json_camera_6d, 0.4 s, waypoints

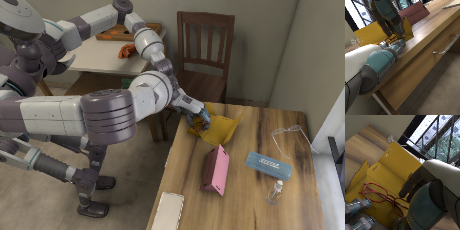R 116 41 1018, 26 78 57, 84 10 -53, 47, tips 22 25 153, 30 92 154, 6 92 155. L 34 -9 1187, 11 88 46, -64 -29 71, 38, tips 73 -128 91, 37 -178 119, 9 -195 118. Base. Camera 1548, -10 -69 -71
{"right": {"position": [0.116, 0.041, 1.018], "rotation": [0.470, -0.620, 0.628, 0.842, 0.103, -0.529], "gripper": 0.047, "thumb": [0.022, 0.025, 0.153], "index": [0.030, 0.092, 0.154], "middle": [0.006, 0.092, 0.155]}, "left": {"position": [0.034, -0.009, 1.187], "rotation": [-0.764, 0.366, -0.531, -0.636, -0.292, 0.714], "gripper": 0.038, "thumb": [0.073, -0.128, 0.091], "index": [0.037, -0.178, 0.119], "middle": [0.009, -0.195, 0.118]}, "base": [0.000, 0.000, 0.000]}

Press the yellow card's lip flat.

{"right": {"position": [0.117, 0.045, 1.021], "rotation": [0.471, -0.619, 0.628, 0.841, 0.101, -0.531], "gripper": 0.052, "thumb": [0.023, 0.020, 0.154], "index": [0.030, 0.092, 0.155], "middle": [0.006, 0.091, 0.155]}, "left": {"position": [0.035, -0.002, 1.194], "rotation": [-0.758, 0.363, -0.541, -0.647, -0.322, 0.691], "gripper": 0.023, "thumb": [0.072, -0.128, 0.091], "index": [0.037, -0.177, 0.119], "middle": [0.004, -0.185, 0.131]}, "base": [0.000, 0.000, 0.000]}
